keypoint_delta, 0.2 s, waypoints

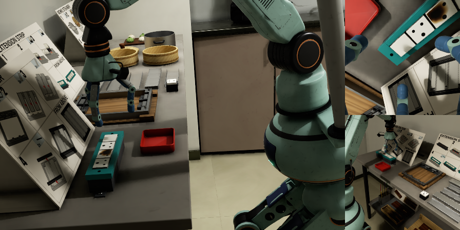R -196 383 1000, 1 100 1, -96 1 -27, 96, tips 0 -58 147, 48 28 147, -47 28 147. Base. Camera 510, -3 38 93, 100 9 0

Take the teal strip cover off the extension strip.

R487517461506501479490499520t500501500i502501500m500500500
